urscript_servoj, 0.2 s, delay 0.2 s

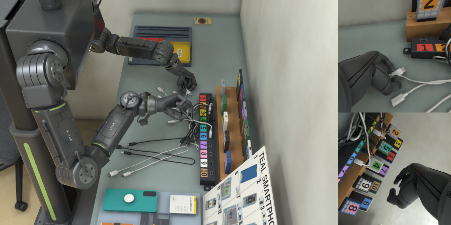R joints 14 24 -65 117 -62 -65 1, 466 -50 156, 85 -51 -14, 53 83 17, 5, tips 15 27 91, 15 52 92, 5 36 62, -9 34 55, -18 33 50. L joints -8 27 -10 114 14 -67 66, 440 230 0, 9 -43 -90, -80 -56 20, 4, tips 15 -28 90, 15 -52 91, 6 -38 54, -8 -35 48, -18 -35 44. Torso joints 791. Base. Camera 492 -991 1109, -7 70 -71, 99 11 0
servoj([0.2432, 0.4265, -1.1328, 2.0508, -1.0747, -1.1310, 0.0238]) # right
rq_move(239) # right
set_thumb([0.015, 0.027, 0.091]) # right
set_index([0.015, 0.052, 0.092]) # right
set_middle([0.005, 0.036, 0.062]) # right
set_ring([-0.009, 0.034, 0.055]) # right
set_little([-0.018, 0.033, 0.050]) # right
servoj([-0.1425, 0.4752, -0.1777, 1.9872, 0.2474, -1.1724, 1.1516]) # left
rq_move(243) # left
set_thumb([0.015, -0.028, 0.090]) # left
set_index([0.015, -0.052, 0.091]) # left
set_middle([0.006, -0.038, 0.054]) # left
set_ring([-0.008, -0.035, 0.048]) # left
set_little([-0.018, -0.035, 0.044]) # left
set_torso([0.791])
set_base([0.000, 0.000, 0.0000])

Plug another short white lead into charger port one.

servoj([0.2426, 0.4266, -1.1331, 2.0504, -1.0757, -1.1312, 0.0245]) # right
rq_move(240) # right
set_thumb([0.015, 0.027, 0.090]) # right
set_little([-0.018, 0.033, 0.051]) # right
servoj([-0.0888, 0.5972, -0.2256, 1.9280, 0.4742, -1.0808, 0.9573]) # left
rq_move(255) # left
set_thumb([0.015, -0.032, 0.088]) # left
set_index([0.016, -0.048, 0.090]) # left
set_middle([0.006, -0.037, 0.054]) # left
set_little([-0.018, -0.034, 0.045]) # left
set_base([0.000, 0.000, -0.0001])
